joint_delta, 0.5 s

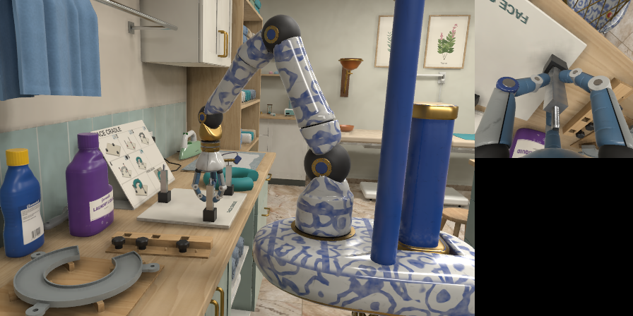R joints 17 18 -11 122 5 41 -122, 396 -169 88, 0 -1 -100, -3 100 -1, 18, tips 0 -15 144, 17 7 145, -16 5 145. Torso joints 591. Base. Camera 121 964 452, 16 -97 -20, -98 -17 2

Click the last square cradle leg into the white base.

R498460499483486556502523t500487502i508507501m491509501 B500500500
